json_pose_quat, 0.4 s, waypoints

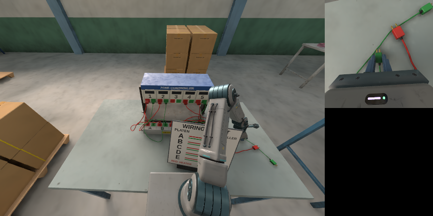R 444 -452 18, -5 -48 -88, -99 11 -1, 19. Base. Camera 6 151 767, 71 1 -70, 1 -100 0
{"arm": {"position": [0.444, -0.452, 0.018], "rotation": [0.184, 0.644, -0.723, 0.169], "gripper": 0.019}, "base": [0.000, 0.000, 0.000]}

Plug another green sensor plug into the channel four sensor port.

{"arm": {"position": [0.444, -0.449, 0.063], "rotation": [0.181, 0.649, -0.719, 0.169], "gripper": 0.000}}
